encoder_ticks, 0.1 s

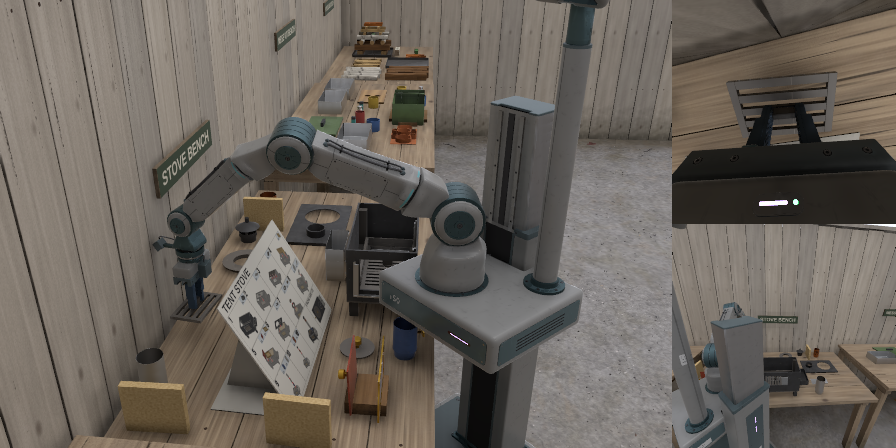R joints 39 61 -15 74 18 47 -6, 487 -461 759, 0 0 -100, -79 -61 0, 28. Torso joints 488. Base. Camera 1025 864 1625, -54 -72 -43, -80 60 -2
2490,2739,1883,2888,2248,2587,1981,28,488,0,0,2048

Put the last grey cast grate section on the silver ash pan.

2543,2705,1866,2913,2257,2601,1981,0,488,0,0,2048
